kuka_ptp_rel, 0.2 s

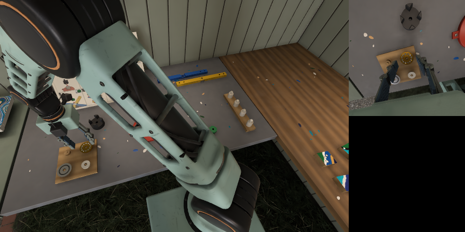R joints -45 36 3 98 -2 46 49, 381 378 67, 0 0 -100, 0 -100 0, 62. Torso joints 370. Base. Camera -9 115 647, 57 -16 -81, -28 -96 0

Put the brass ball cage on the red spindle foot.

PTP_REL {A1 -0.15, A2 1.12, A3 -0.06, A4 0.26, A5 -0.05, A6 -1.36, A7 0.14}
